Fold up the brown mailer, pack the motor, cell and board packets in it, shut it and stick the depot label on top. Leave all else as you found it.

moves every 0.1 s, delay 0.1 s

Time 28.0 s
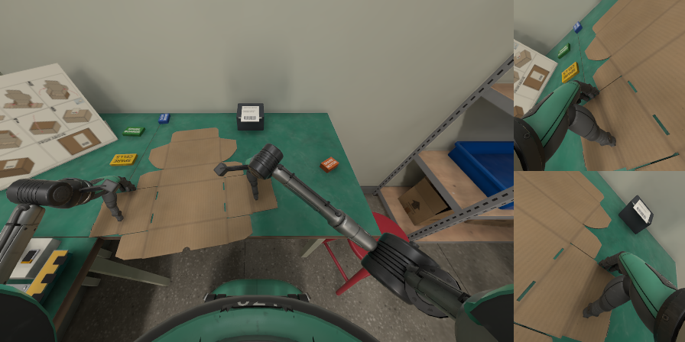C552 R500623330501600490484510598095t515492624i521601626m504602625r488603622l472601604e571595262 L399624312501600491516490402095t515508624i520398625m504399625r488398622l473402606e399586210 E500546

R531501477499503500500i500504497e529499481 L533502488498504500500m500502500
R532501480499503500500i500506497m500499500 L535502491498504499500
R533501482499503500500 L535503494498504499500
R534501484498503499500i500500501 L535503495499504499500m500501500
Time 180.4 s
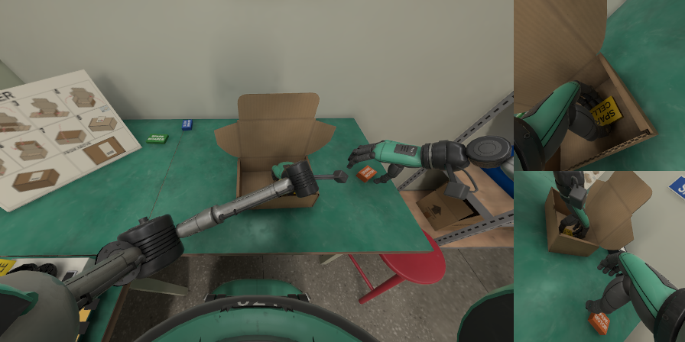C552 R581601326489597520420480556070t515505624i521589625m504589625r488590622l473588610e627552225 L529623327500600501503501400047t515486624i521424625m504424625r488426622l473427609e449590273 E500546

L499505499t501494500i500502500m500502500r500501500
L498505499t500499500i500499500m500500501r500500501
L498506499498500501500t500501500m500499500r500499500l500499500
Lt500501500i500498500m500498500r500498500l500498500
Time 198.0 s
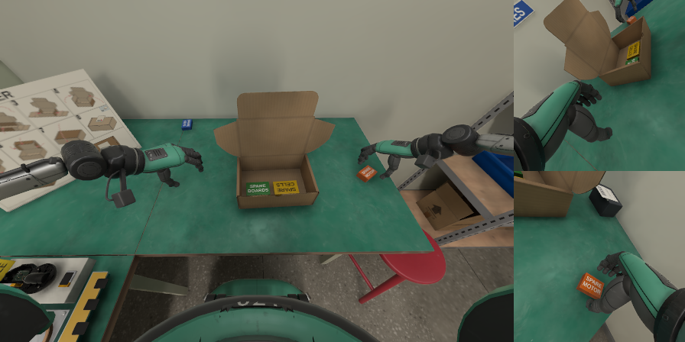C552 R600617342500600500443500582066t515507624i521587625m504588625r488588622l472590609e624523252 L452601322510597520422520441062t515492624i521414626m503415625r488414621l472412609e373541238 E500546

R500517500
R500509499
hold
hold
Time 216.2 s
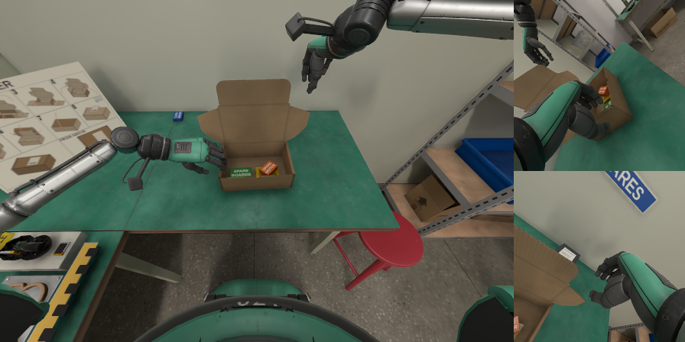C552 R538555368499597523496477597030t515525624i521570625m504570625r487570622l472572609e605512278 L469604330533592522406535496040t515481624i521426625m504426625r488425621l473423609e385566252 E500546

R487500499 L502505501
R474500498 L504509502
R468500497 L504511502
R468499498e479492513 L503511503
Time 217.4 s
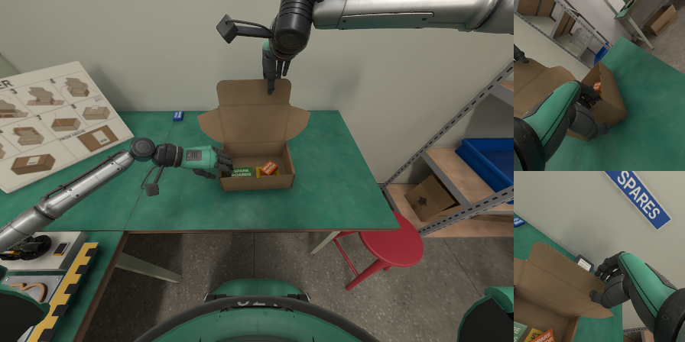C552 R511555366500597524496476597030t515525624i521570625m504570625r487570622l472572609e587509289 L473613332533592522406535495040t515481624i521426625m504426625r488425621l473423609e389572253 E500546

hold
hold
Rt500505500i500495500m500496500r500494500l500495500 Lt500495500i500505500m500505500r500505500l500504500
hold
R501499500t500505500i500494500m500496500r500494500l500495500 Lt500495500i500505500m500505500r500505500l500504500
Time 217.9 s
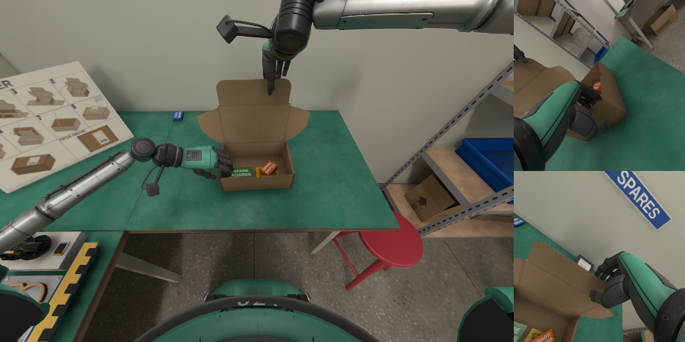C552 R511555366499597524496476597028t515526624i521569626m504569625r487568622l472571609e587509289 L473613332533592522406535495038t515480624i521427625m504427625r488426621l473424609e389572253 E500546

Rt500504500i500494500m500496500r500494500l500494500 Lt500496500i500505500m500505500r500505500l500505500
Rt500504500i500494500m500496500r500494500l500494500 Lt500496500i500505500m500505500r500505500
Rt500504500i500494500m500496500r500494500l500494500 Lt500496500i500505500m500505500r500505500l500505500
Rt500504500i500494500m500496500r500494499l501494500 Lt500495500i500505500m500505500r500505500l500505500
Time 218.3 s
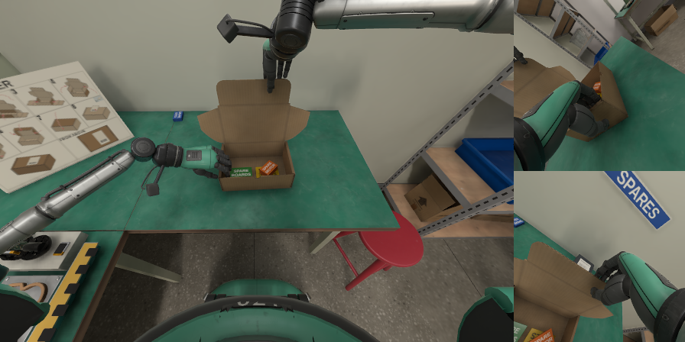C552 R511555366499597524496476597015t515532624i521561626m504563625r487560622l472563610e587509289 L473613332533592522406535495025t515474625i521434625m504434625r488433621l473430609e389572253 E500546

Rt500505500i500494500m500496500r500494499l501494500 Lt500495500i500505500m500505500r500505500l500505500
Rt500505500i500494500m500495500r500494500l500494500 Lt500495500i500505500m500505500r500505500l500505500
Rt500505500i500495499m500495500l500495500 Lt500495500i500505500m500505500r500505500l500505500
Rt499500499m500495500r501500500 Lt500495500i500505500m500505500r499500500l500500499
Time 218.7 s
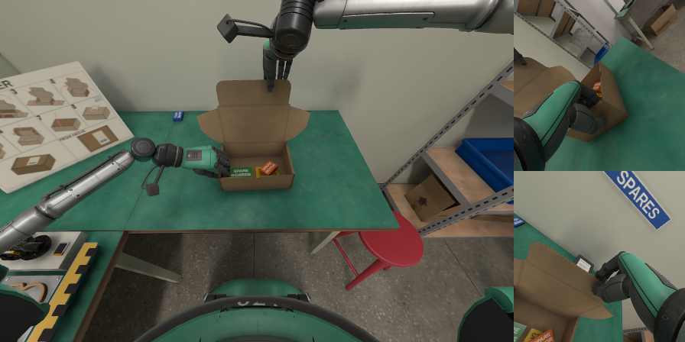C552 R511555366499597524496476597005t516536625i521554626m504558625r487553622l472556610e587509289 L473613332533592522406535495013t515468625i521440625m504440625r488439622l473436609e389572253 E500546

Rt500500499m500495500l500499499 Lt500497500i500505500m500503500r500499500l500499500
Rt500503499i499500500m500498500r500499499l500499499 L499500500t500500499i500506500m500500499
Rt501514496i499495498m500499499 Lt501492497i500504498m500503498r500501500
Rt502524492i499489496m500497498r500497499 Lt502482494i499509496m501507497r500503499l500502500
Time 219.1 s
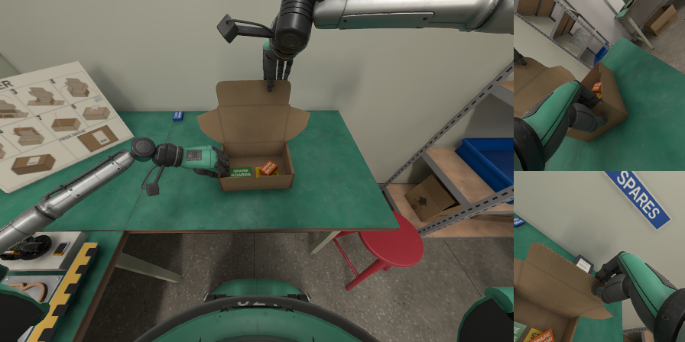C552 R511555366499597524495476597002t515535625i521552625m504552625r488553622l472554609e587509289 L473613332533592522406535496009t515467625i521444626m504442626r488439622l472436609e389572254 E500546

Rt503530487i499485493m500495497r501496498l501498500 Lt503472489i499513493m501509496r500504499
Rr501495498l501497499 Lt503472488i499514493m501509496r501504499l500503499
Ri496484493m501494497 Lm500509496
Ri494485493m501495497r501496498 L500499500500500500500r500504499
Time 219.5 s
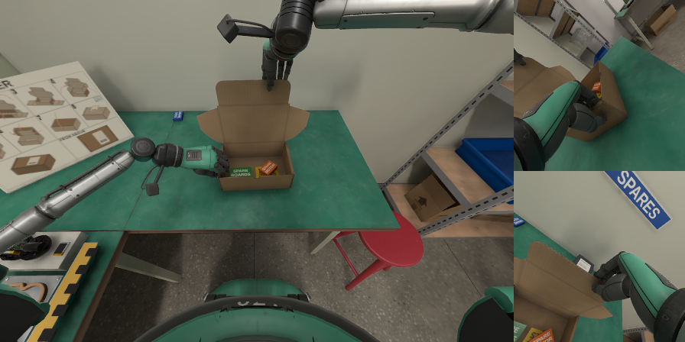C552 R511555366500597524495476597000t516539624i526550625m504552624r487552621l473554609e587509289 L473613332533592522406534496005t515464624i521445625m505443625r487440622l472437609e389572253 E500546

R499499500 Lt503474489
Rm500496498 Ll501502500
hold
Lr501505498
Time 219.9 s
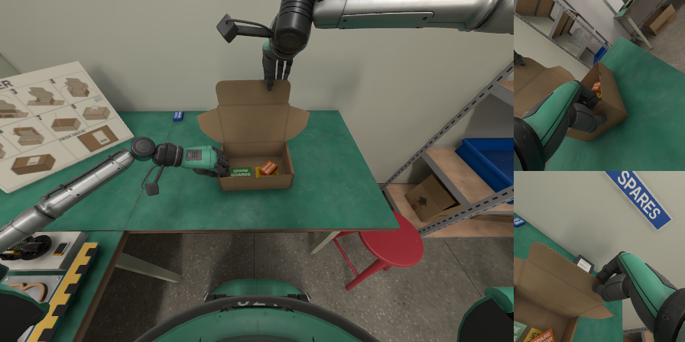C552 R511555366499597523495477597000t515539624i518551625m504552624r488552621l471553609e587509289 L473613332532592522406534496005t515464624i521445625m504443625r487440622l473437609e389572254 E500546

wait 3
R501499498505500501500
R501500494513500501500e507499496
R501502491518501501500
R501503490520501502500
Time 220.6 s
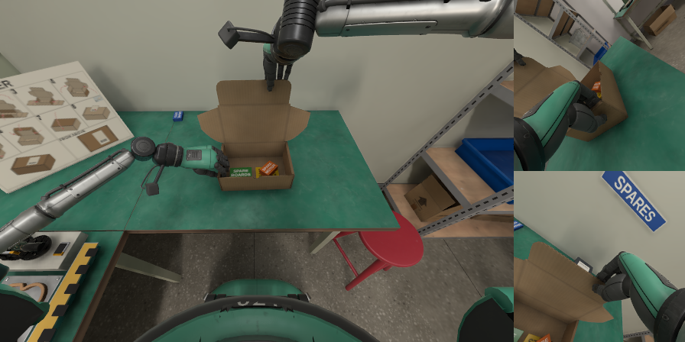C552 R511555366499595532495468595000t515539624i518551625m504552624r488552621l471554609e589509288 L473613332532592522406534496005t515464624i521445625m504443625r488440622l473437609e389572254 E500546

R501505490520501502500 L500500499
R500506490520501501500
R500508491520501501500e500512504
R501511491520500502500e499513505
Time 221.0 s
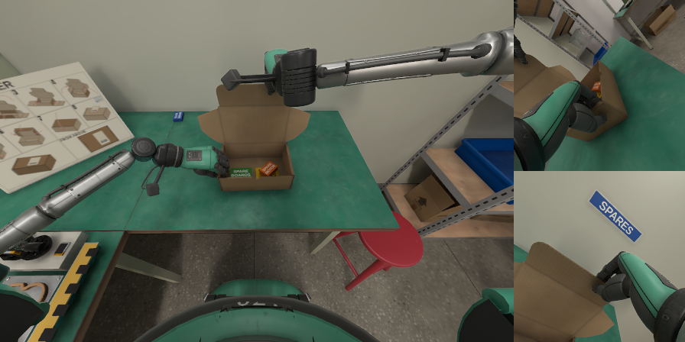C552 R511556362497581558496442581000t515539624i518551625m504552624r488553622l471555610e593513288 L473614332532592522406534496005t515464624i521445625m504443625r488440622l473437609e389572254 E500546

R501514491520501502500
R501516492520501501500m500496498r500496498l503495498
R500518493520501501500
R500521492520501502500e485523512
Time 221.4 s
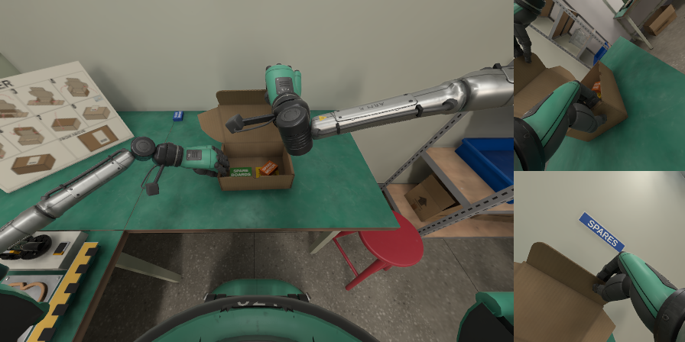C552 R511558359496560580496420560000t514539624i518552625m504553625r488553622l471555610e592518290 L473613332532592522406534496005t515464624i521445625m504443625r488440622l473437609e389572254 E500546

R501523493520501502500e485528511
R500523496520501502500i501482492l501498499e490540508
R500525498519501502500e492548504
R500527501519500502500e491549501
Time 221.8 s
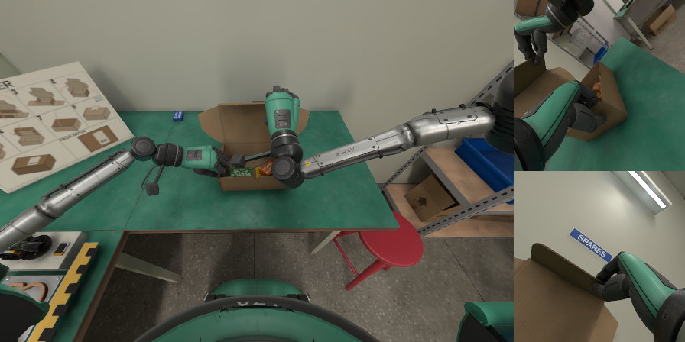C552 R511564356495534594498406533000t514540624i519552626m504553625r487553621l472553609e587531294 L473613332532592522406534496005t515464624i521445625m504443625r488440622l473437609e389572254 E500546

R499525504519500501500i499483492m501495497e489545499
R499524505516501501500r501497499l500501501e486540498
R499522506513501501500e487533497
R500519508510500500500i502482492m500495498e489526496
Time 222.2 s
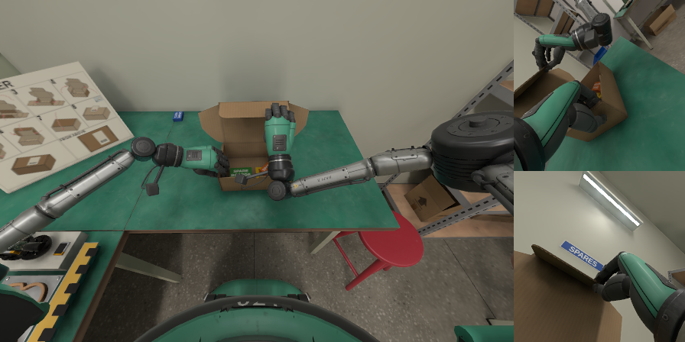C552 R511572357495506600500400506000t514540624i518552625m505553624r487552621l473553608e583549294 L473613332532592522406534496005t515464624i521445625m504443625r488440622l473437609e389572254 E500546

R500515506505500500500e492517497
R500509504501501500500 Lt505474489
hold
hold
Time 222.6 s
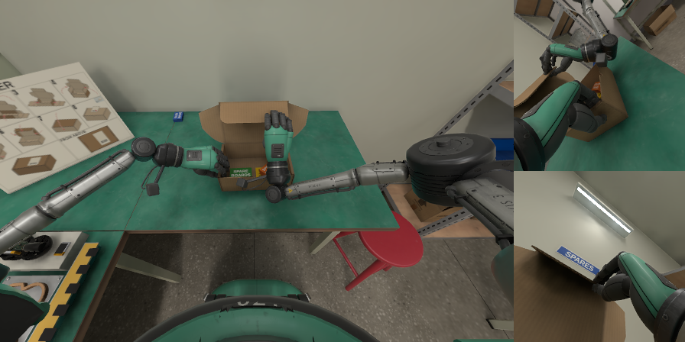C552 R511577359495495600501400495000t515539624i519552626m504554624r488552621l472554609e579556293 L473613332532592522406534496005t515464624i521445625m504443625r488440622l473437609e389572254 E500546

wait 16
Rt505527488r500498499l501499500
hold
hold
hold
hold
hold
hold
hold
hold
hold
hold
hold
R500499497491501499500e512499496 Lt505475490i499514495r500506498l501503499
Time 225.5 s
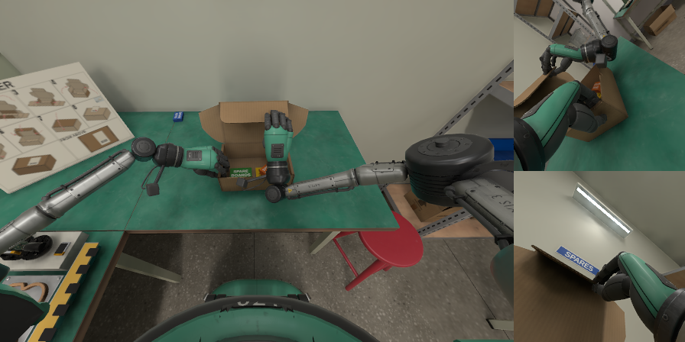C552 R511577359495494600501400494000t515539624i519553626m504554625r487553621l473553609e579556293 L473613332532592522406534496005t515464624i521445625m504443625r488440622l473437609e389572254 E500546

R500492494484502498500e522497493
R500486490482502498500
R500483489482502499500
R500482490482501499500m500496498r500499500l500499500
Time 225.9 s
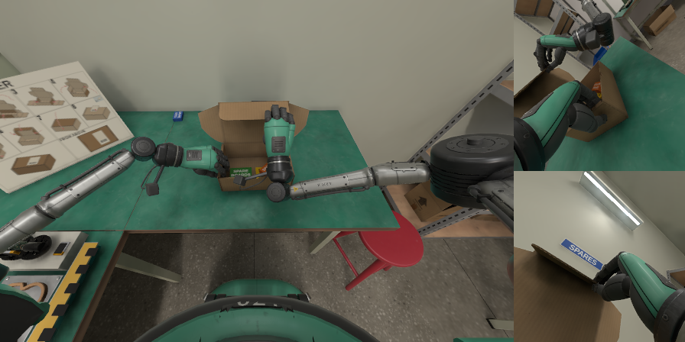C552 R511572355497514599500401514000t515539624i520552626m504553624r487552621l473553609e586554291 L473613332532592522406534496005t516464624i522445625m504443625r487441622l473437609e389572254 E500546

R500483491484500499500
R500489494490500499500
hold
Lt504474489i497514493l500501500
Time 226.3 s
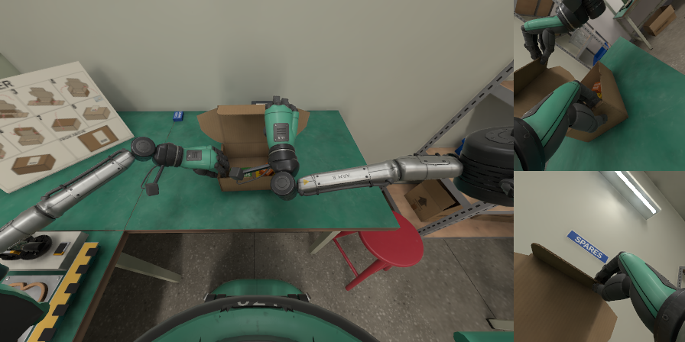C552 R511567352498532595499405532000t515540624i520552626m504553624r487553622l473552609e593549289 L473613332532592522406534496005t516464624i522445625m504443625r487441622l473438609e389572254 E500546

hold
Rt503521492i500486494m500497499r500498499 Lt503480493i499510496m501507497r501504498
Rt501507498i500495498m500499500r500499500 Lt502493498i501504499m500502499r500502499l500501500
Rt500499500i500501500m500501500r500501500l500501500 Lt501501500i502500500m500499500r500499500l501500500
Rt500499500i500501500m500501500r500502500l500502500 Lt500501500i501499500r500499500l500499500
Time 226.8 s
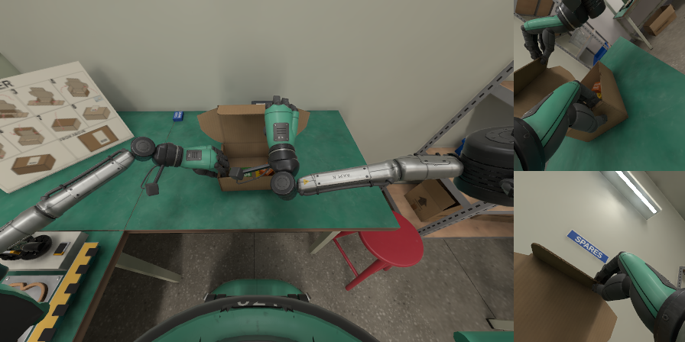C552 R511567352498532595499405532000t515539625i520552626m504553625r487553622l473552609e593549289 L473613332532592522406534496006t515465624i521444626m504443626r487440622l473437609e389572254 E500546

Rt500499500i500502500m500502500r500503500l500503500 Lt500501500i501498500m500498500r500498500l500498500
Rt500498500i500502500m500503500r500503500l500503500 Lt500502500i501498500m500498500r500498500l500497500
Rt500495500i499509501m500506500r500507500l500506500 Lt500505500i500493500m500494500r500495500l500494500
Rt500490500i500513500m500511501r500511500l499513500 Lt500512500i499488500m500490500r500491500l500490500
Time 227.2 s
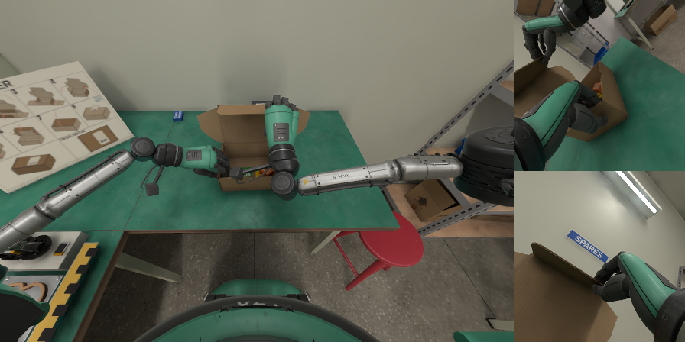C552 R511567352498532595499405532005t515536625i520556626m504556625r487556622l473555609e593549289 L473613332533592522406534496011t515468624i523442626m504440626r487438622l473434609e389572254 E500546

Rt500486500i501517499m500512500r500515500l498516500 Lt500514500i499485500m500488500r500488500l500488500
Rt500487500i501513499m500513500r501510500l500512501 Lt500509500m500490500l499491500
Rm500509500r500509500l501511500 Ll499497500
Ri501502500 Ll500501500
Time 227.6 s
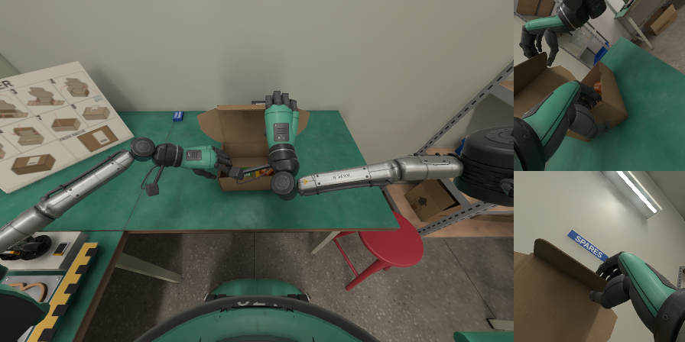C552 R511567352498532595499405532035t515522625i520573625m504571625r487571622l472572610e593549289 L473613332533592522406534496039t515480625i522427626m504427626r487425622l473422609e389572253 E500546

Rr500503500
Rl500501500 Li499500500l500501500
hold
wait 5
R500497492 L497491498
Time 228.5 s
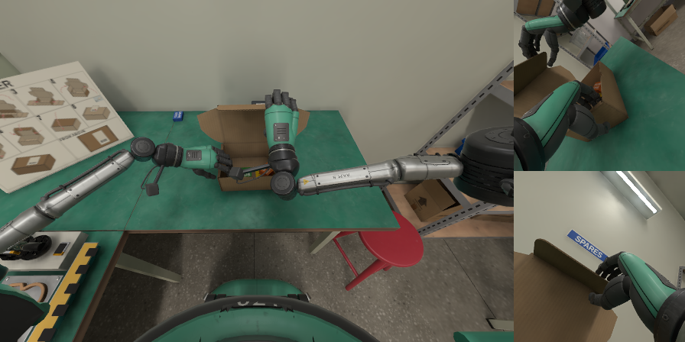C552 R511567352498532595499405532040t515519625i521574625m504574625r487575622l473577609e593549289 L473613332533592522406534496040t515481625i521426626m504426626r487425622l473423609e389572253 E500546

R500495484e502497499 L494482495
R501493481e503496499 L493478494
R503494483500500501500 L492479496500499499500
R515501493496500506500 L488483503496492495500
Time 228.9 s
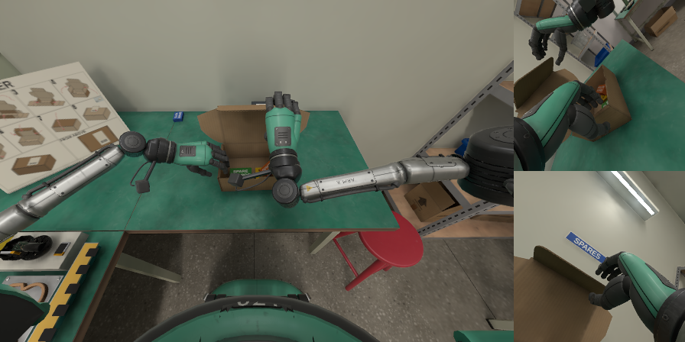C552 R511565346498532595499405532040t515519625i521574625m504574625r487575622l473577609e594548289 L471606331533592522406534495040t515481625i521426626m504426626r487425622l473423609e386569252 E500546

R528507505491501512500 L484487510491484490500
R535510510489501515500e526497480 L483489513489480487500
R536510510489501516500e527495478 L483489514490479487500
R535510509489501516500e526495476 L483489514490478487500e491489489
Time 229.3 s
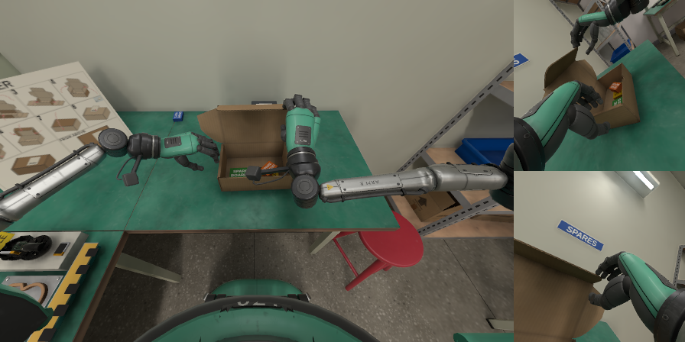C552 R523568347492542590516411543040t515519625i521574625m504574625r487575622l473577609e602548282 L464600335541589519416545469040t515481625i521426626m504426626r487425622l473423609e383565248 E500546

R535511509489502516500e525495475 L482489513490479487500e491487490
R535510510489502516500e523493475 L482489513490479487500
R536510510489501516500e522492473 L483489513490479487500
R536510510490501515500e521492472 L483490513490479487500
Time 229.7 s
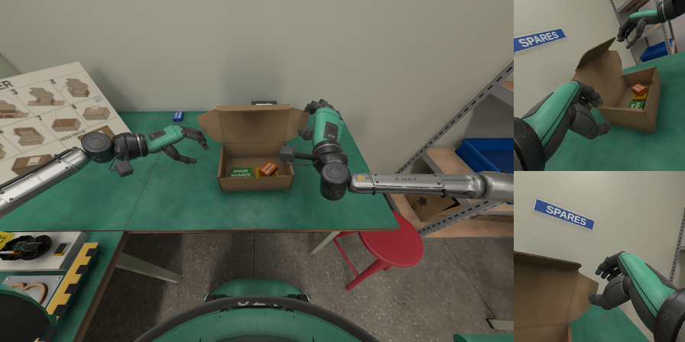C552 R538573351482553583537426556040t515519625i521574625m504574625r487575622l473577609e613545271 L457595341552583520441552438040t515481625i521426626m504426626r487425622l473423609e379560243 E500546

R535510509490501515500e518491473 L483489513490479487500
R533509510489501515500 L483489512489479487500
R529509511489500515500 L484490512489480488500
R521506510491499512500 L487492511491483490500
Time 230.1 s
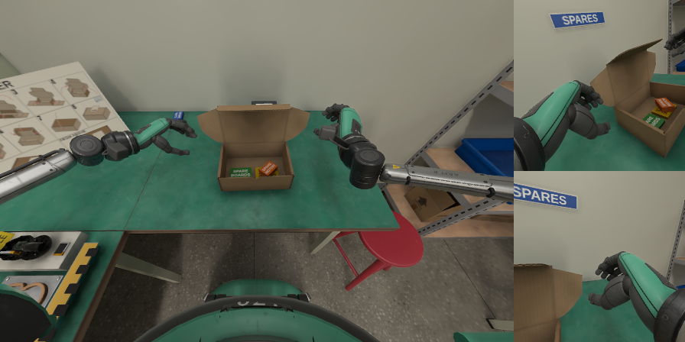C552 R552578355469560574553446566040t515519625i521574625m504574625r487575622l473577609e621542260 L450591346560576525474548416040t515481625i521426626m504426626r487425622l473423609e376553241 E500546

R512504508493499509500 L491494509493487492500
R508502508493499507500 L492496508494489492500
R507502509493498508500 L493496508493489492500
R506502510493497509500 L494495509492489491500
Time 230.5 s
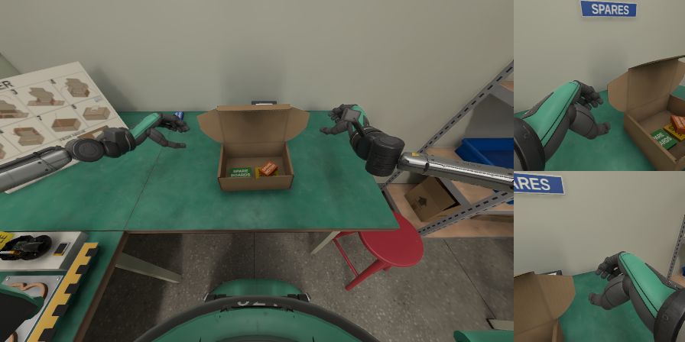C552 R557580358459563566558462572040t515519625i521574625m504574625r487575622l473577609e624540255 L446588351564571529496540408040t515481625i521426626m504426626r487425622l473423609e375546242 E500546

R505502510493496509500 L495495511491488490500
R504502512492496510500 L495495513490486489500
R503502515490495511500 L495495516488484488500
R502501517489494513500 L495495518486483486500
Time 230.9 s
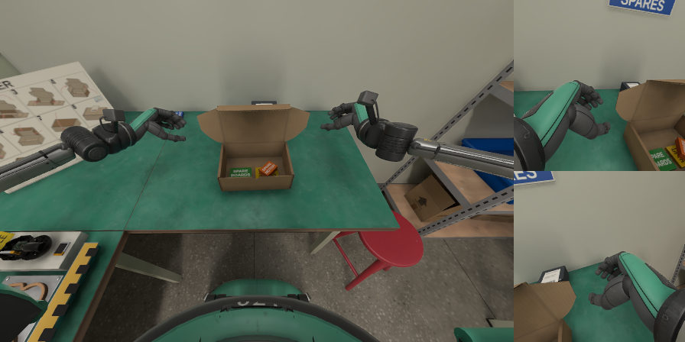C552 R559581363446563556558480579040t515519625i521574625m504574625r487575622l473577609e624538254 L444586356569566531519525405040t515481625i521426626m504426626r487425622l473423609e375549243 E500546

R503502517488494514500 L496496519485483485500
R503502516488494514500 L497496518485484485500
R502502516489494513500e494487514 L498495517486484485500
R501502514491495511500e492482516 L499496515488486487500
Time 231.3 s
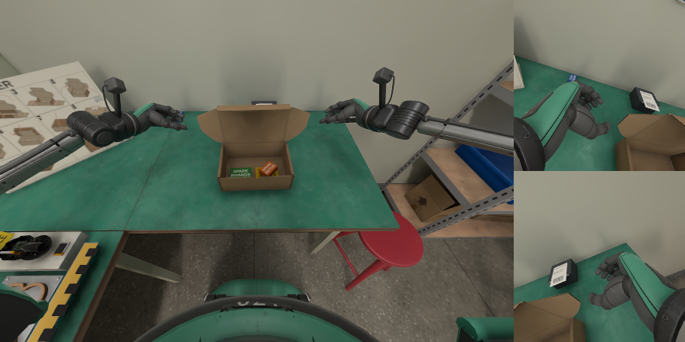C552 R559582370429558539551505586040t515519625i521574625m504574625r487575622l473577609e623536258 L443584364574558535544497410040t515481625i521426626m504426626r487425622l473423609e379557248 E500546

R501500509495498507500 L499498509493492493500
hold
R500501498499500500500
R500499499
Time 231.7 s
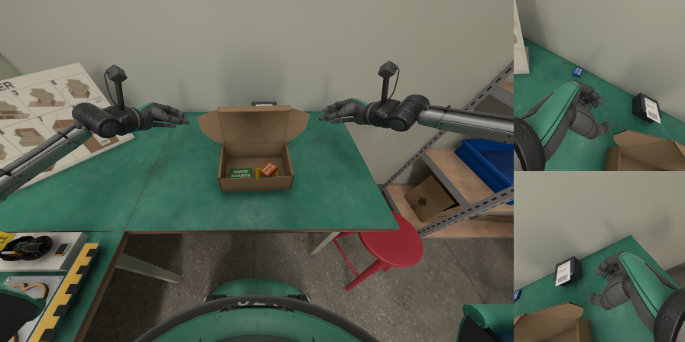C552 R559583373423554533548515587040t515519625i521574625m504574625r487575622l473577609e620532263 L443584367576554537552484416040t515481625i521426626m504426626r487425622l473423609e382561252 E500546

L500499500500500500500
L500500500
R496500499501500500500 L503500499501500500500
R484500495504499500500 L515500497504501500500
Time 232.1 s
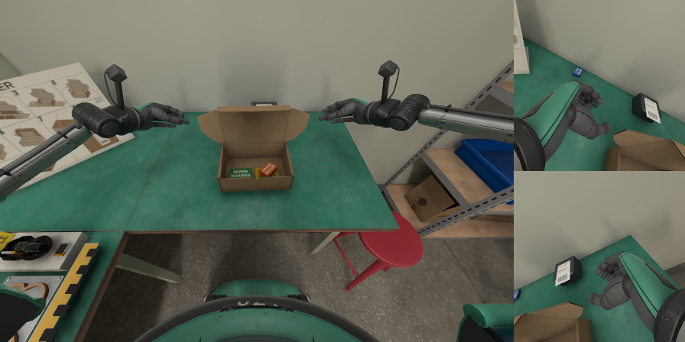C552 R559583373423554533548515587040t515519625i521574625m504574625r487575622l473577609e620532263 L443584367575554537552485416040t515481625i521426626m504426626r487425622l473423609e382561252 E500546

R473500491507497500500 L526500495507503500500
R468499490508497501500 L531501494508504500500
R467499490508497501500 L532500494508503500500
R467499490508497501500 L532500493508503500500
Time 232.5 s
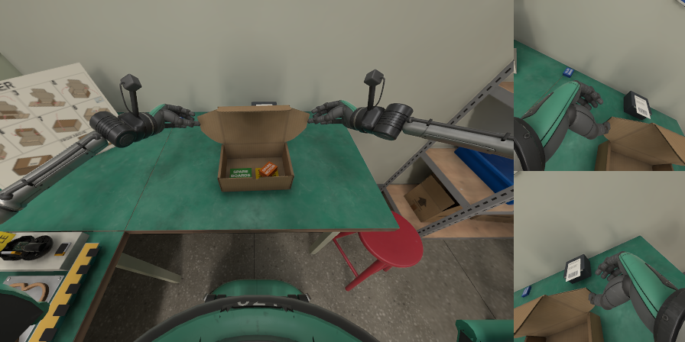C552 R547583370421551535544507589040t515519625i521574625m504574625r487575622l473577609e620537263 L454584365577550539549493413040t515481625i521426626m504426626r487425622l473423609e384565252 E500546

R471499491508498501500 L529501494508503500500e509516502
R483499495505499501500e498510503 L517501497505502500500e505509501
L506500499
R499498500
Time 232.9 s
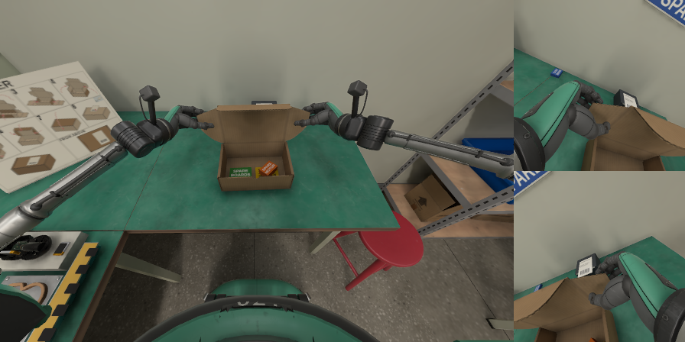C552 R537582367420547538542499591040t515519625i521574625m504574625r487575622l473577609e619544263 L463583363578547541546501411040t515481625i521426626m504426626r487425622l473423609e388571252 E500546

R500501499
hold
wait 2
R501501500
hold
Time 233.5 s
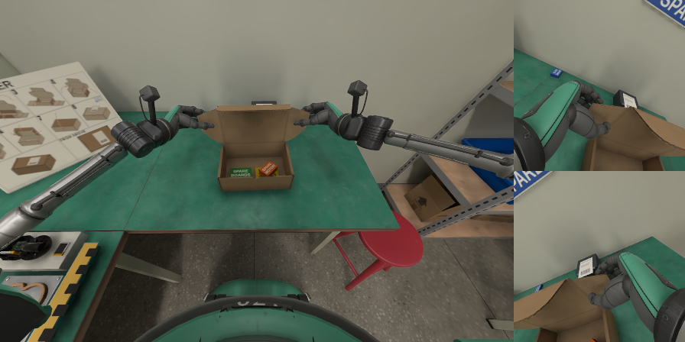C552 R537582367420547537542499591040t515519625i521574625m504574625r487575622l473577609e619544264 L463583363578547541546501411040t515481625i521426626m504426626r487425622l473423609e388571252 E500546

R500500500
hold
Rt500502500i500499500r500499500l500501500 Lt500499500i500501500m500501500r501501500
Rt500506500i500495500m500495500r500495500l500496500 Lt500494500i500506500m500506500r501506500l500504500
Rt500506500i500495500
R500499499t500506500i500495500m500495500r500495500 L500500500500499500500t500495500i500506500m500506500r500506500l500504500
